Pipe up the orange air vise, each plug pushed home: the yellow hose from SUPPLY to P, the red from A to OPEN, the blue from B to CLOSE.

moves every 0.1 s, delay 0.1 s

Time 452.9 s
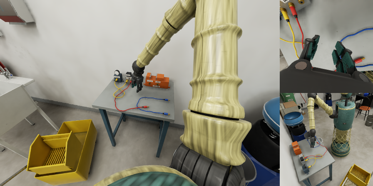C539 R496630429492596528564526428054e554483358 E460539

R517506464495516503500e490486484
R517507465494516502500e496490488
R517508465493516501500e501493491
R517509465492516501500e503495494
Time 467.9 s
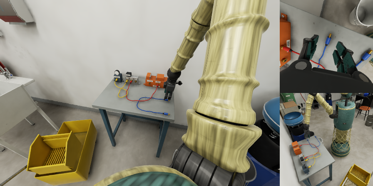C539 R560637417503598521483521404057e562475347 E460539

hold
hold
R498503500497500500475
R496507502494501500500
R494513505491502499500e506515517
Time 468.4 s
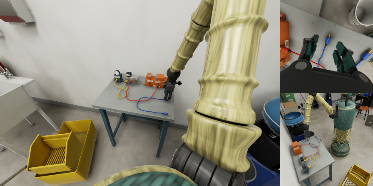C539 R559638417503598518483518403053e562476348 E460539

R492517507488503499500e505520523
R493521506489503499500e502523525
R494523504491502499500
R497519502495501499500
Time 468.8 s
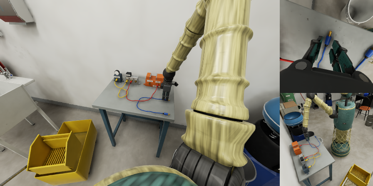C539 R556647419505600502479503402032e564484357 E460539

R499514500
R499507499
hold
hold
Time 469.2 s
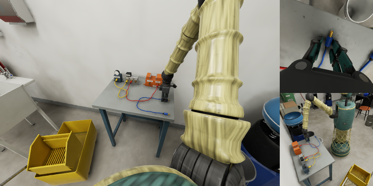C539 R556651420506600499478501402031e562489363 E460539

R500503499500500500490
R500503499500500500490
R500503499500500500490
R500503500500500499479
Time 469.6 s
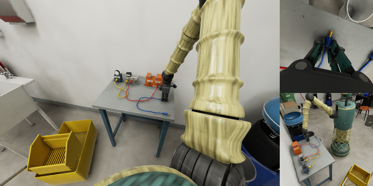C539 R556651420505600499478500402020e564489362 E460539

hold
hold
hold
hold
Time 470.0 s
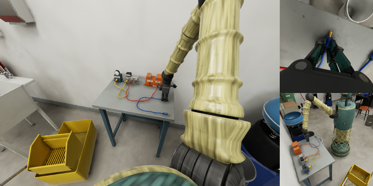C539 R556651420505600499478500402015e563489363 E460539

R499493500
R498484500501498500500
R497476500503492500500e507484483
R495472500506487500500
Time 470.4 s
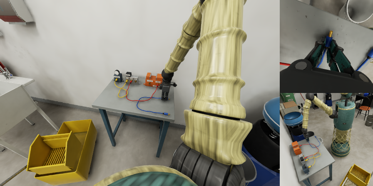C539 R555647420505600500481501402015e563486360 E460539

R494472501507484500500
R493475501507483500500
R493476502507483500500
R492476502507482499500
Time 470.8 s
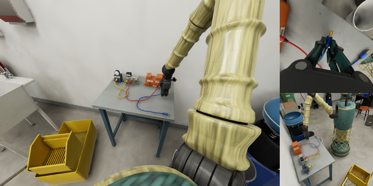C539 R553636421504599512505512401015e566479351 E460539

R489478503507482498500e503488482
R485481504506482498500
R480485506506483498500
R476487507506483498500
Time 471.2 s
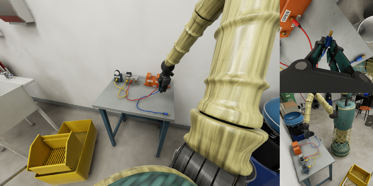C539 R547627423502597522532520408015e567473343 E460539

R471490508505482497500
R466494509505481497500
R461498512504481498500e486503509
R457502514503482498500e486507513
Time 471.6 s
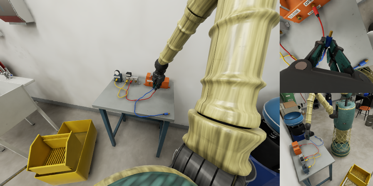C539 R534623427499595530557525422015e560471342 E460539

R455504516503482497500e484510517
R453507516502482497500e485513520
R454509517500482496500e491519525
R456512519498482496500e498525530
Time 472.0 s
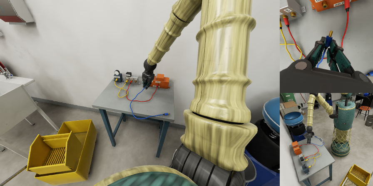C539 R514626434496595531577523441015e553475349 E460539

R459515523495483495500e506533536
R464518524492484495500
R469520524490486495500
R474520524488488495500
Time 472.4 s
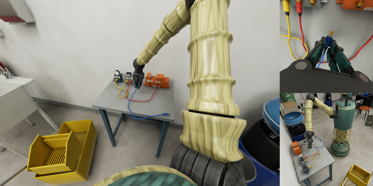C539 R496633444497598521591511461015e554489364 E460539

R478519525488489496500
R483517527490490497500e494544530
R493512524494494499500e496532520
R500505519e498517510
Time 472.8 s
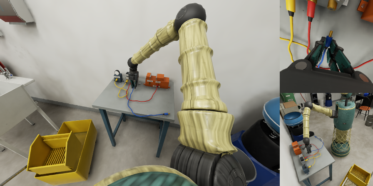C539 R488642455501600504597500475015e552509379 E460539

R502500510e500506504
Re500501501
hold
hold
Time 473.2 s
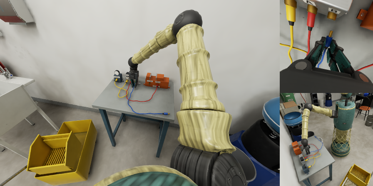C539 R489643459500600503597500476015e552514383 E460539

R498499506500499499500
R496499512499498499500
R497499514499498500500
R500499513
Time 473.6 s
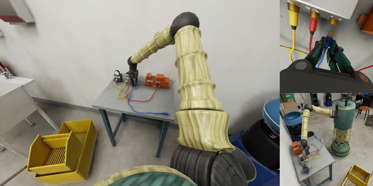C539 R488642462501600502597499478015e550516384 E460539

R502499510
R502498509
R501499505e502505502
hold
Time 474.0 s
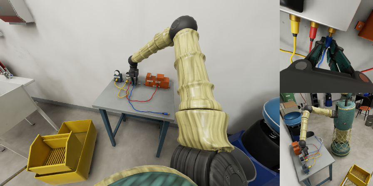C539 R488642467501600501598499478015e550519385 E460539

R500499503
hold
R500499504
R502499508
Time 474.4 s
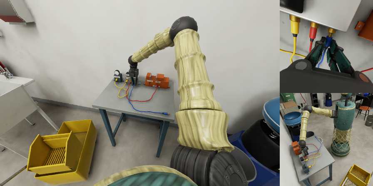C539 R488642467501600501598499478015e550519386 E460539

R503499512
R503499514
R503499515
R503499516
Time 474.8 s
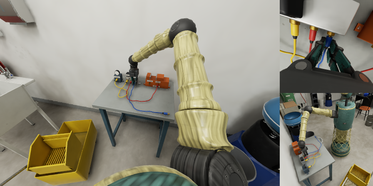C539 R489642469501600499598499478015e550521387 E460539

R503500516
hold
hold
R502499513
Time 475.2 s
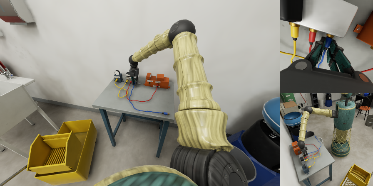C539 R489642470501600499597499478015e550522388 E460539

hold
R502499511
R501499507
R500499503
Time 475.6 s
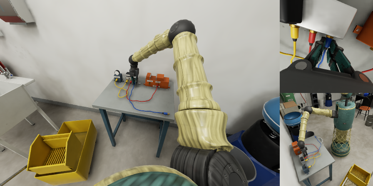C539 R489642470501600500598499478015e550522388 E460539

R500499500
R499498498
R499498497
R498498497
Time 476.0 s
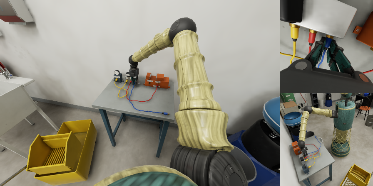C539 R489642469501600502598500478015e549520386 E460539

hold
hold
R498498497500499500515
hold
R499498498
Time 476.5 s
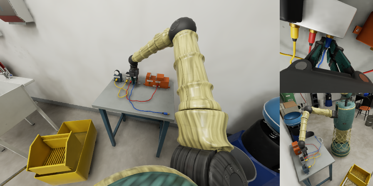C539 R489642469501600502598500478018e549520386 E460539

R501499500
R501495499
R500487496
R501479487501503500503e510483491
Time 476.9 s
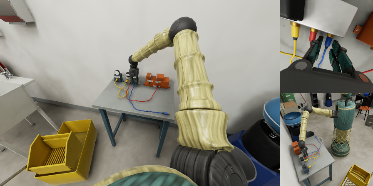C539 R489642469501600502598500479030e550519385 E460539

R506475476503507500500
R514478468504511501507
R521487465505515502500
R524494466506517503504e516466473
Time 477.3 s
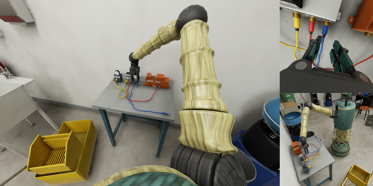C539 R492633460500600506595502469037e555508379 E460539

R525496466506518503500e512466472
R526496465506518503505e505465471
R525495465505518503500
R525496465504517504503
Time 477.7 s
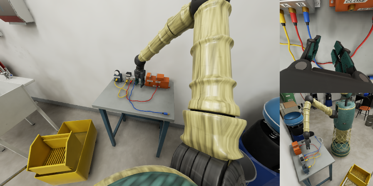C539 R503631445498599516583511446047e560492366 E460539

R526497465504517504500
R527499464503518504503e489472471
R527500463501519504500e491477474
R527501462500519504500e492480477
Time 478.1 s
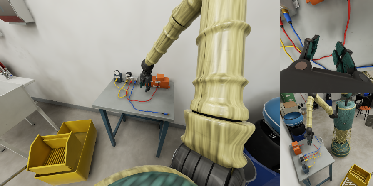C539 R515629430497597524565520427053e556479353 E460539

R527502463499518504500e493483479
R527504464497518504503e497487482
R527505463496518503500e501490485
R526506464495518502500e505492488
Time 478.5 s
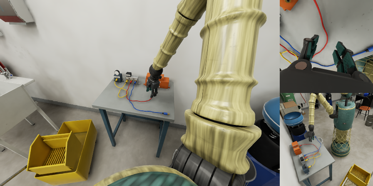C539 R527630414497597524540523411056e554471343 E460539

R526507464494518502500
R526507465494518502500
R526507465494518501500
R525507465493517501500
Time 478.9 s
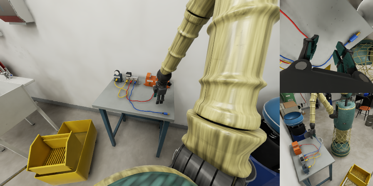C539 R538633398498599517513517402056e556468338 E460539

R524507466493517501500
R521506472495514500500
R515505479496510499500e503499498
R508502488498506499500
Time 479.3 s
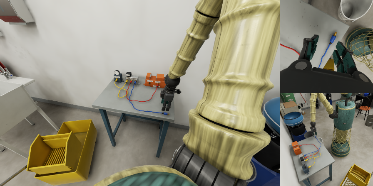C539 R549636384500600509489509401056e559467336 E460539

R503501495499503500500
hold
hold
R500499500
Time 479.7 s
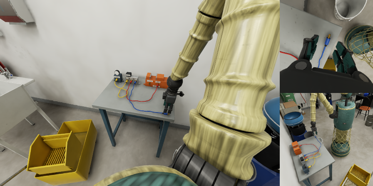C539 R551637381501600507483507402056e561467335 E460539

R498503500499500499476
R493511501497501498500
R489521502496502497500
R487528503495503497500
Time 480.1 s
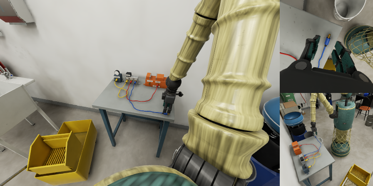C539 R550639381502600505482505402037e557468339 E460539

R490528502496502498500
R495522501
R499513499500500500500
R500505499
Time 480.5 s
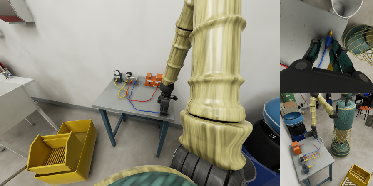C539 R546651382505600499480500402032e547476351 E460539

hold
R500503499500500500490
R500503499500500500490
R500503500500500499490
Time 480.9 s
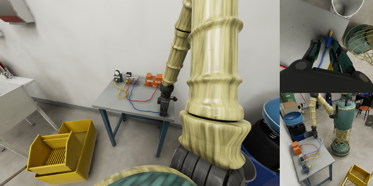C539 R546651382505600499479500402030e548477352 E460539

R501503501500500499478
hold
hold
hold
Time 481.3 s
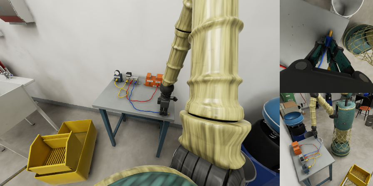C539 R546651382505600499479500402015e548477353 E460539

hold
hold
hold
R500494500
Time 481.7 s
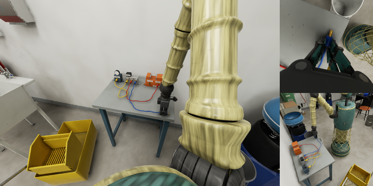C539 R546651382505600499479500402015e547477353 E460539

R499485500500498500500
R497476500501493500500e514484478
R495472500502487501500e519482473
R494472500502484501500e519483473
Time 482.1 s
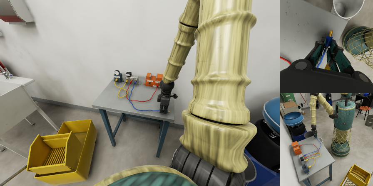C539 R545644382505600501487501401015e550473347 E460539

R493474501502482501500e520485474
R493475503502481501500e522488475
R493476504502482501500e523490476
R493479506503483500500e521493481
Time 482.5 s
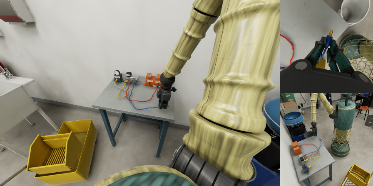C539 R542633383502600505514504401015e559466335 E460539

R492482509503482500500e518496486
R490485513503482500500
R489488517504482500500
R489492521504482499500
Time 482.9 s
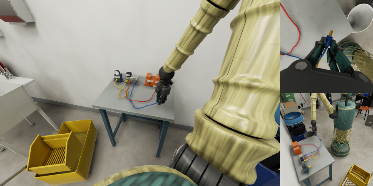C539 R539625388501600510540509409015e567464328 E460539

R489496524505483499500
R488499528505483499500
R487501530505482498500
R486504534505482498500
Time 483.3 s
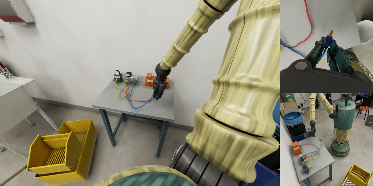C539 R534624399499599516563513424015e569466331 E460539

R486506537505483498500
R487508539504483497500e500518527
R488511540502482496500e509524531
R489514542499483496500
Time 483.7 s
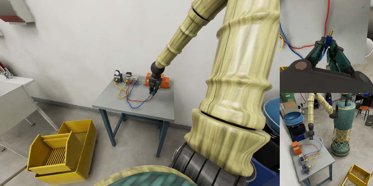C539 R528627416499598521582513444015e568472342 E460539

R490518543496484497500
R492521543492485497500
R494522542490486497500e523554542
R497520540491488498500e516550537
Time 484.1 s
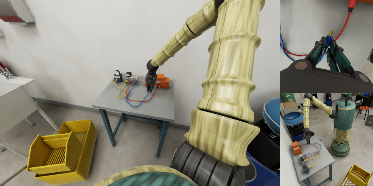C539 R524635434500599511594504465015e576490359 E460539

R499517536493491499500e507542530
R500510528496495499500e501528520
R502503519
R501498509
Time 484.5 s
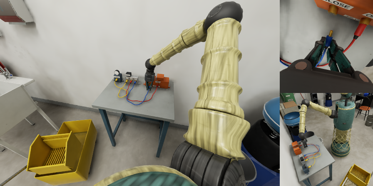C539 R524642449501600501597499476015e580508372 E460539

R500499501
hold
hold
hold
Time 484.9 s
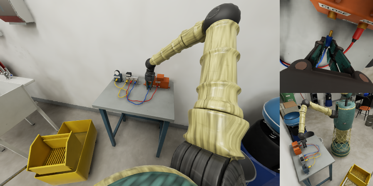C539 R524642451501600502597499476015e580509373 E460539

hold
hold
R497498506500499501500
R496499513500498501500
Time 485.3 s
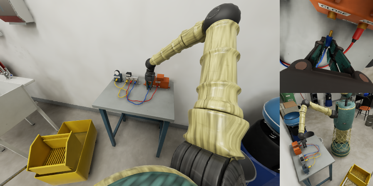C539 R524642451501600502597500476015e580509373 E460539

R498500514500498500500
R500500512
R501499510
R501498509
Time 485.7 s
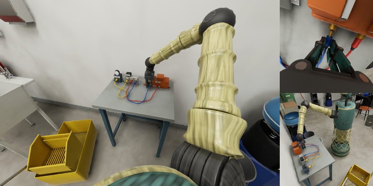C539 R524642457500600502597500478015e579512375 E460539

R501499506
hold
hold
hold
R501499505
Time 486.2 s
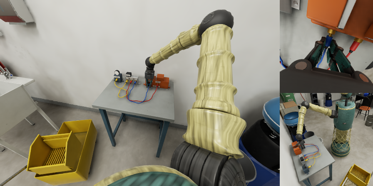C539 R524642459500600502598500478015e578514377 E460539

R502499510
R503499512
R503499513
R503499513
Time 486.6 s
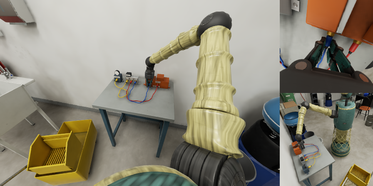C539 R524642461500600500598500478015e578516378 E460539

R502499512
hold
R502499512
hold
